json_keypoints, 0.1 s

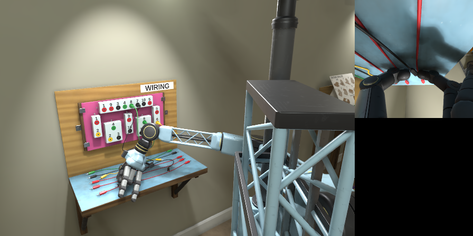R -643 440 746, -48 -32 -82, 53 -85 2, 15, tips 0 -20 156, 30 125 157, 0 18 160, -30 125 157. Base. Camera -245 -458 1342, -14 95 -29, 99 14 -1
{"arm": {"points": [-585.4, 478.4, 843.6, -652.6, 455.2, 745.4, -634.4, 425.7, 746.0], "thumb": [0.0, -20.1, 156.5], "index": [30.3, 124.6, 156.8], "middle": [0.0, 17.8, 159.6], "ring": [-30.3, 124.5, 156.8]}, "base": [0.0, 0.0, 0.000]}

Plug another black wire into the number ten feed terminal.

{"arm": {"points": [-586.5, 478.0, 841.3, -652.0, 452.0, 743.1, -636.7, 427.4, 743.7], "thumb": [0.0, -18.8, 158.4], "index": [30.3, 124.6, 156.7], "middle": [0.0, 13.4, 160.1], "ring": [-30.3, 124.6, 156.7]}, "base": [-0.1, 0.0, 0.000]}
